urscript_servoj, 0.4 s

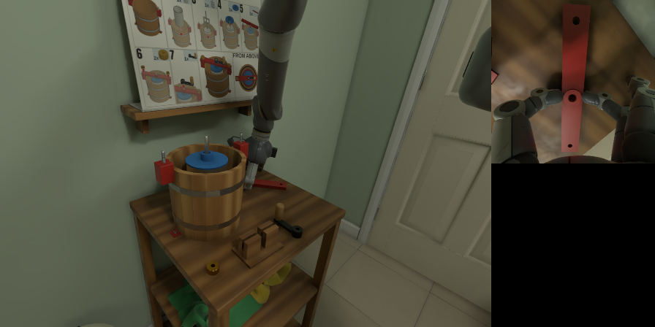R joints -26 84 -33 79 69 40 -19, 678 53 10, 13 9 -99, 76 -65 4, 30, tips 0 -29 158, 30 100 174, 0 25 160, -30 111 167. Torso joints 896. Base. Camera 55 491 438, 75 -51 -42, -54 -84 5
servoj([-0.4481, 1.4706, -0.5730, 1.3719, 1.2027, 0.7041, -0.3387])
rq_move(204)
set_thumb([0.000, -0.029, 0.158])
set_index([0.030, 0.100, 0.174])
set_middle([0.000, 0.025, 0.160])
set_ring([-0.030, 0.111, 0.167])
set_torso([0.896])
set_base([0.000, 0.000, 0.0000])

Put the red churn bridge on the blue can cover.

servoj([-0.4180, 1.3181, -0.5501, 1.5311, 1.2369, 0.7502, -0.4647])
rq_move(228)
set_thumb([0.000, -0.021, 0.155])
set_index([0.030, 0.095, 0.176])
set_middle([0.000, 0.012, 0.155])
set_ring([-0.030, 0.099, 0.174])
set_torso([0.898])
set_base([0.000, 0.000, 0.0004])
